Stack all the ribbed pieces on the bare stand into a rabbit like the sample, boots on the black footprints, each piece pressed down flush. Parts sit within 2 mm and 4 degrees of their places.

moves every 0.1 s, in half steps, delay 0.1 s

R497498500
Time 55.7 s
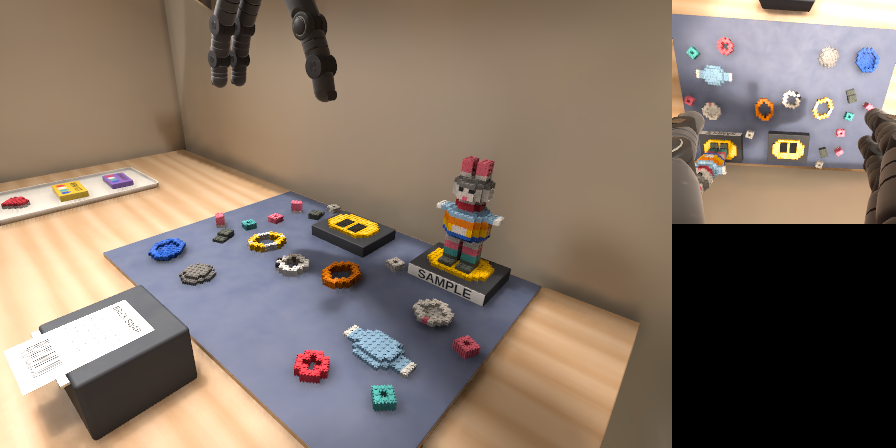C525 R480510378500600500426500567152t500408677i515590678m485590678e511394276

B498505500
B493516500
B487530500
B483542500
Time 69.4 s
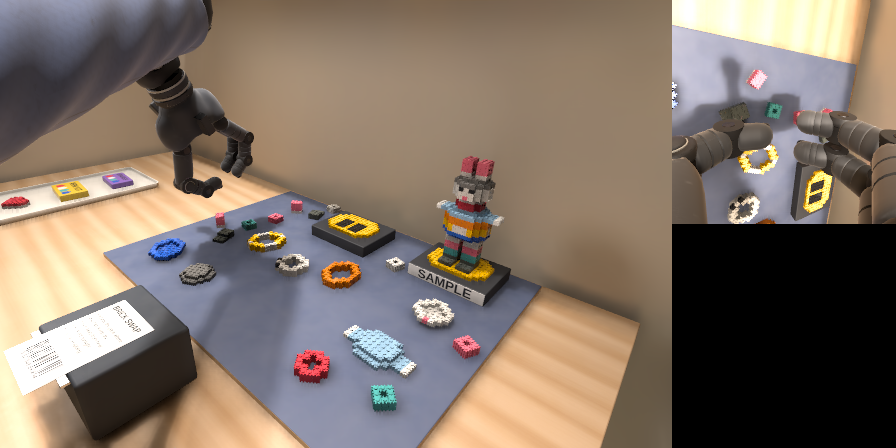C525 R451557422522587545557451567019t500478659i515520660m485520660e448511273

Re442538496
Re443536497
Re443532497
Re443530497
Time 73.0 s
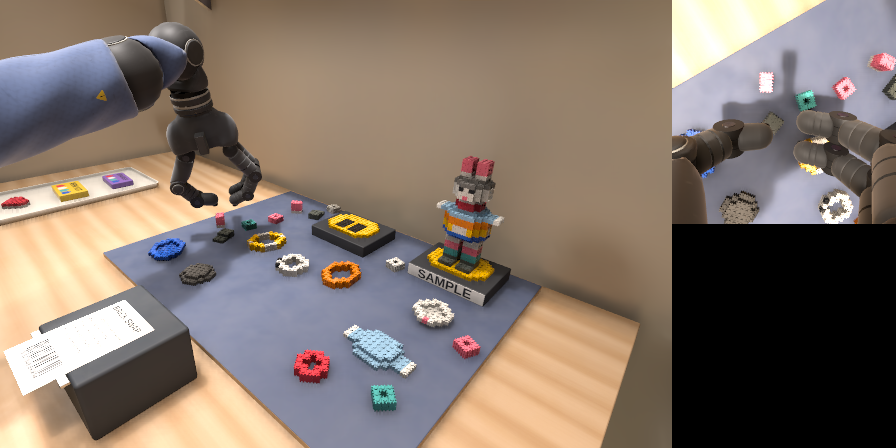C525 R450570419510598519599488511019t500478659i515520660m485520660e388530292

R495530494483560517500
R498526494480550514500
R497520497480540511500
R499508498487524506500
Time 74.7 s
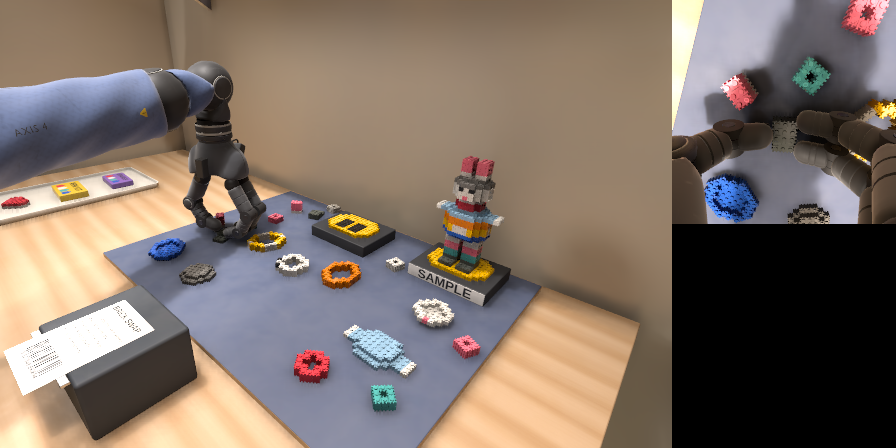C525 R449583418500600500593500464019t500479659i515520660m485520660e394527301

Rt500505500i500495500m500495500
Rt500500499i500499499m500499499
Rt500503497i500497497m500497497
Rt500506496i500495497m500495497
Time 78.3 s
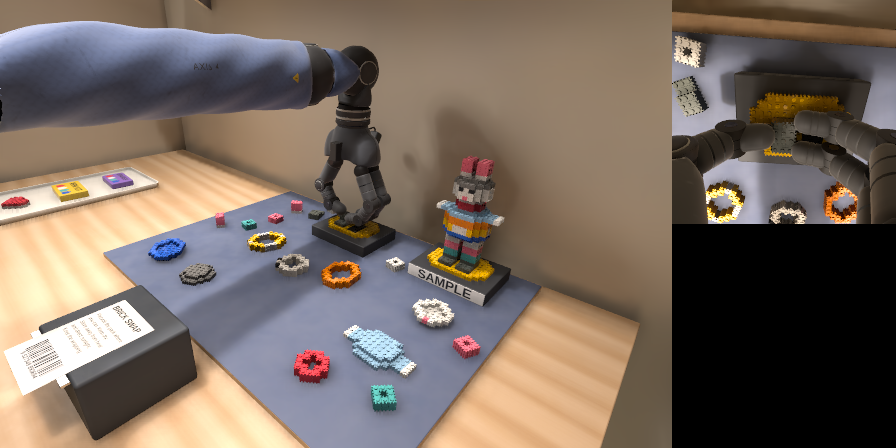C525 R508576423499600501574501433015t500480658i515518660m485518660e423506325

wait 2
R496504498t500504499i500497499m500497499
R497496500t500500501i500499500m500499500
R497488500t500498500i500501500m500501500
R496478501500502500500
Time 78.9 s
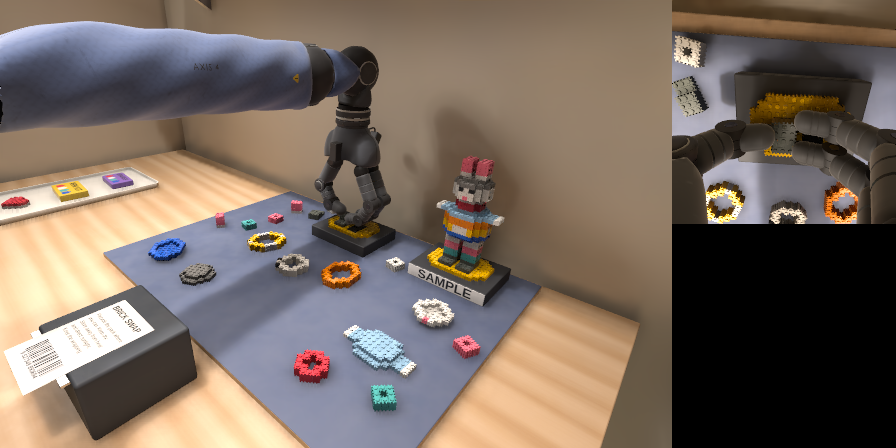C525 R508576423499600501574501433015t500480658i515518660m485518660e423506325

R488474510500516500500t500499500
R480476519500534500500i500501500m500501500
R472484529499546498500i500501500
R468490534499554498500i500501500
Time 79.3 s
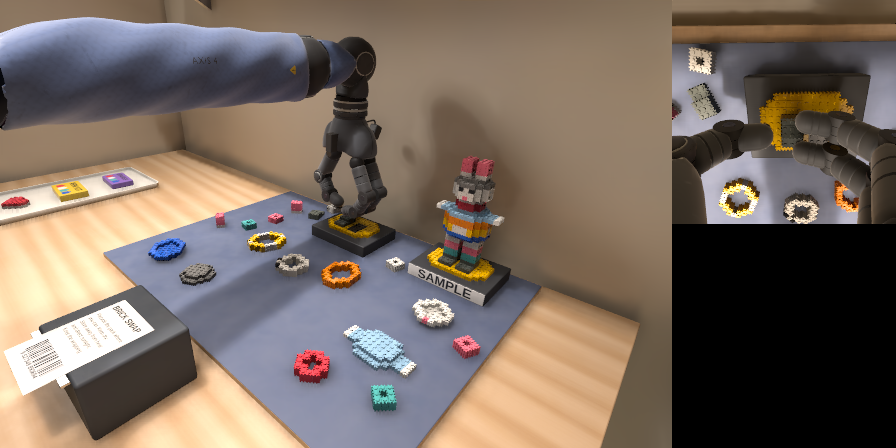C525 R506572426499600501566502424018t500479658i515519660m485519660e422505326

R465496536499560498500t500499501e492480535
R464500538499564498500e491478539
R461508537497564500500m500501500e487474544
R462508536499562498500e485470548
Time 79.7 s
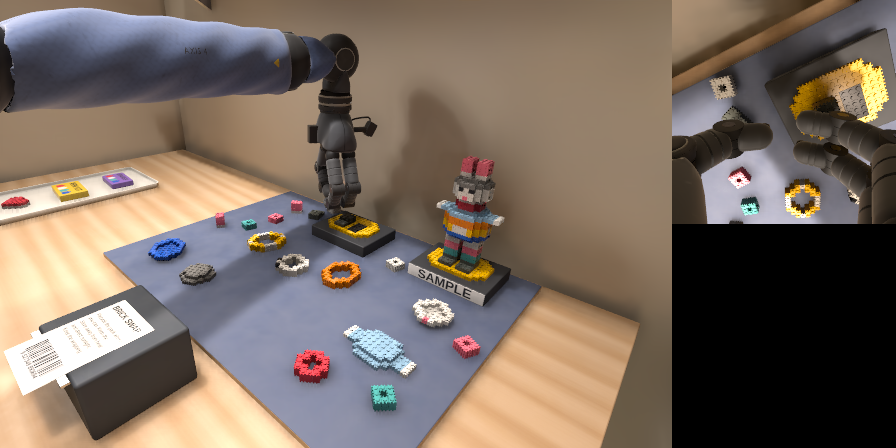C525 R498572434499600501522501402019t500478659i515520660m485520660e419501334

R464510535499560498500
R466512531499558498500
R468514527499550498500
R474510522499540498500
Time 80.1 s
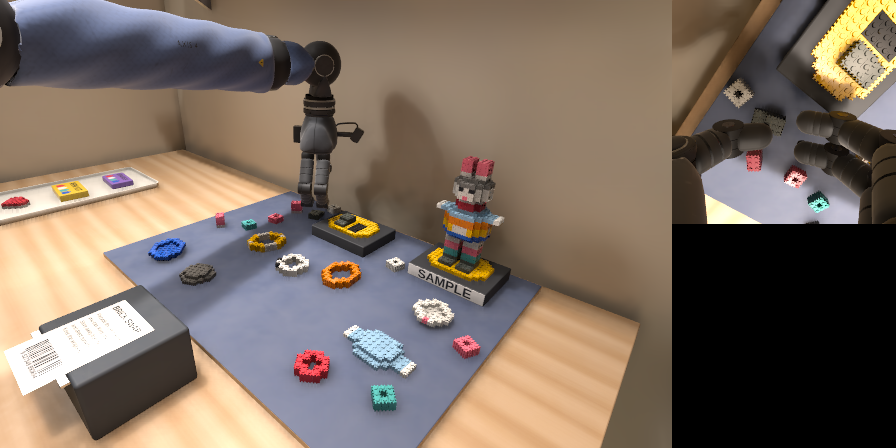C525 R491576441499600500478500403019t500478659i515520660m485521660e415496343

R483506511499524498500
hold
R497496500
hold
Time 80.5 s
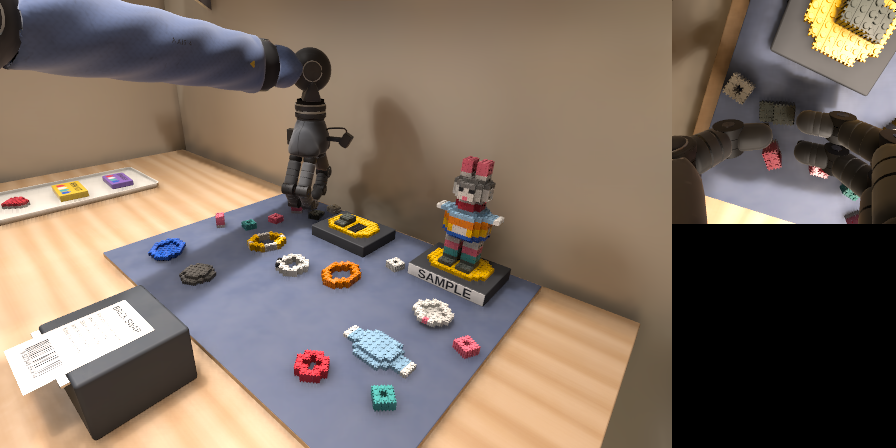C525 R489577443500600500464500407019t500478659i515520660m485521660e413494346

hold
hold
R499496498
R499494498
hold
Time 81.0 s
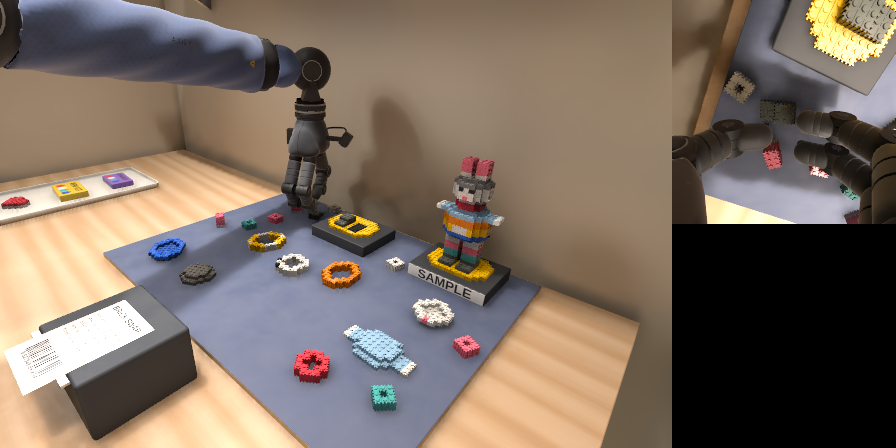C525 R489577443500600500464500407019t500478659i515520660m485521660e413494346

R499496498
hold
hold
R497508500500502500500
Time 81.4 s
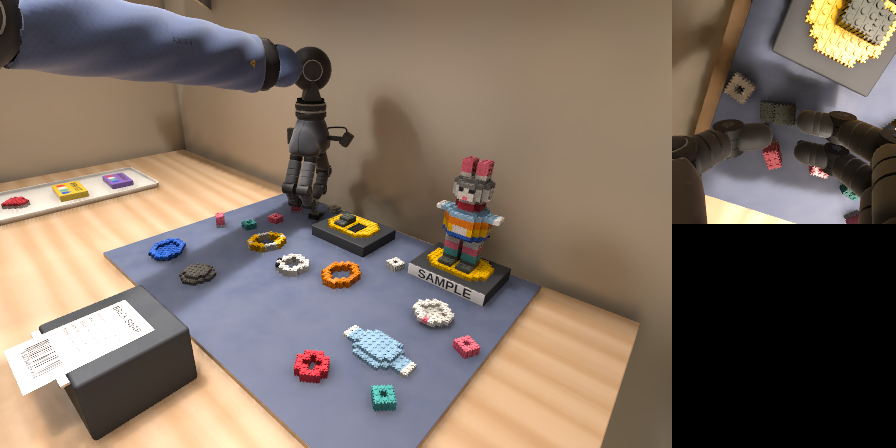C525 R489577443500600500464500407019t500478659i515520660m485521660e413494346

R498520501
R497524500
R497518500
R497510497
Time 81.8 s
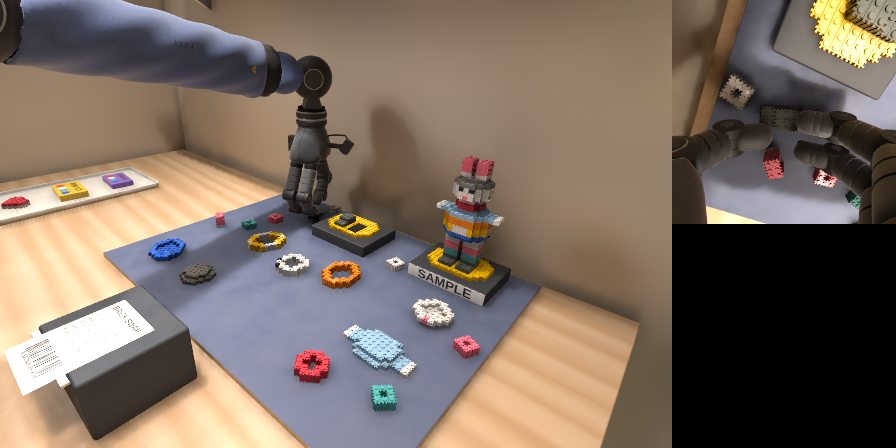C525 R489582444500600500463500407019t500478659i515520660m485521660e413493348

hold
hold
hold
hold
Rt500505500i500496500m500496500
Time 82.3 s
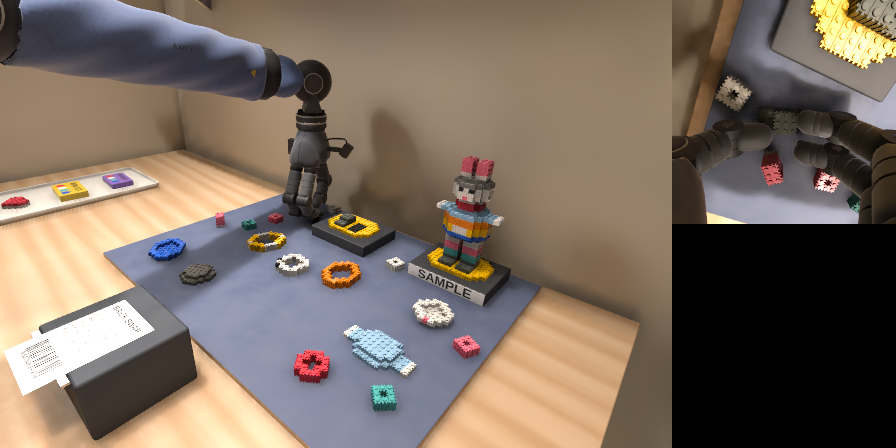C525 R489582444500600500463500407019t500478659i515520660m485521660e412493348

Ri500495500
Rt500505500i500495500m500496500
Rt500499500i500500499m500495501
Rt500502498i500497498m500499500
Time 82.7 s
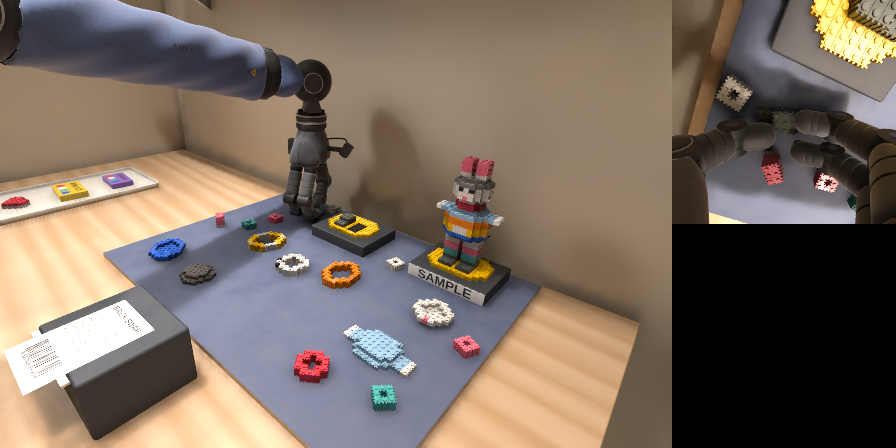C525 R489582444500600500463500407013t500481660i515518661m485516660e412493348

Rt500505496i500495497m500498498
Rt500507496i500494497m500497497
R497488500i500493497
R499480498502498499500t500507497i500492497
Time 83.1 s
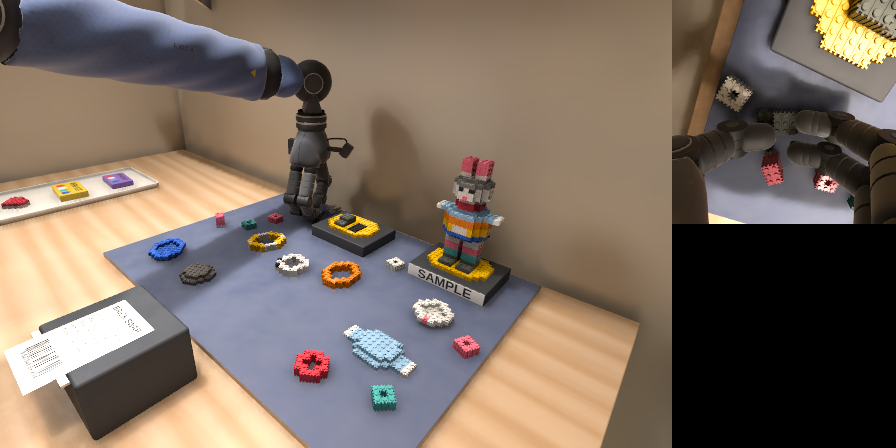C525 R489582444500600500463500407012t500482658i515519660m485513658e412493348

R502474493502484499500i500491496
R507470486500468500500i500490496m500499500
R513466484500454500500
R517468480503446500500
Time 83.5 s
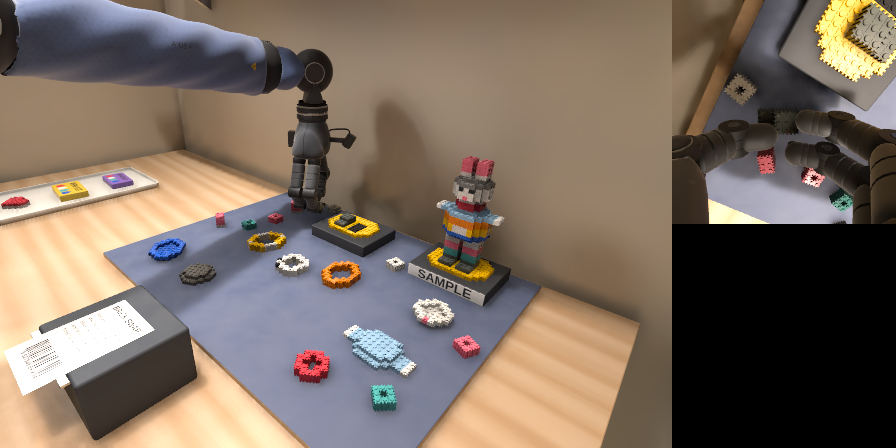C525 R491576442501600500484501401010t500483658i515519661m485512657e414497342

R519474476503442500500
R519474476502438499500
R520480473500434500500t500507497i500489495m500499500
R522482474500432500500
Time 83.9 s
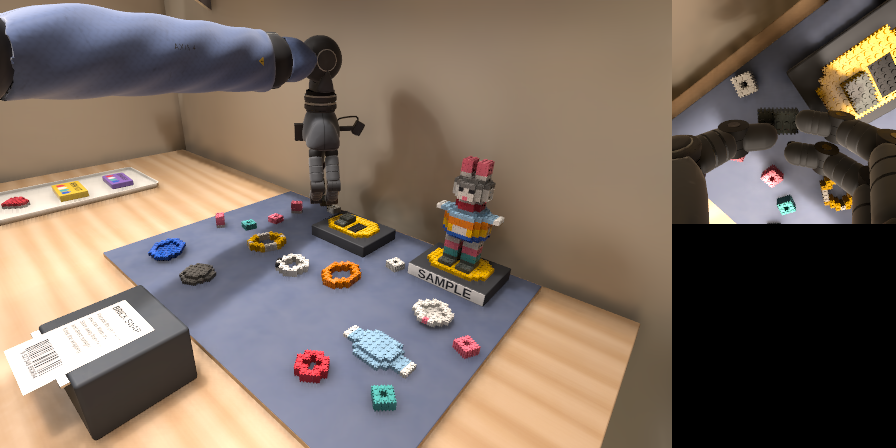C525 R495572437501600501529501404010t500483659i515519662m485511657e418502334

R522486474503432500500
R522488474503432500500
R523488471502432499500
R524488472503434497500
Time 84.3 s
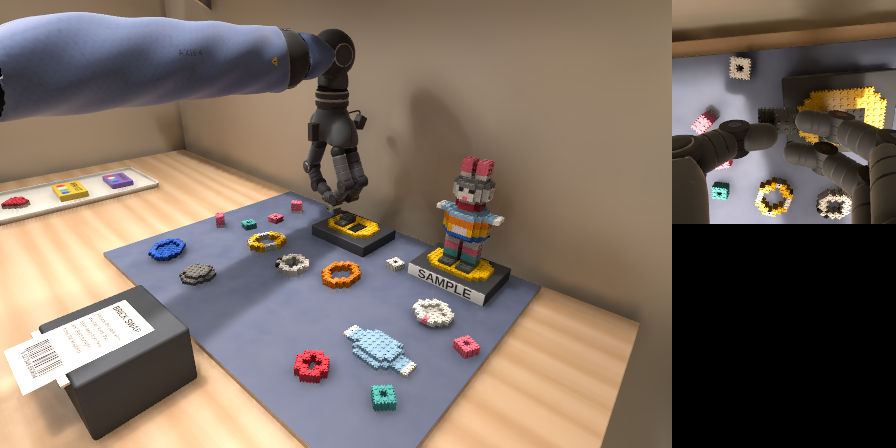C525 R500570432501600503568501426009t500483659i515520662m485511657e419505328

R522490474503434497500
R524492472502432499500
R524492472500432497500
R524492472500432497500i500488494
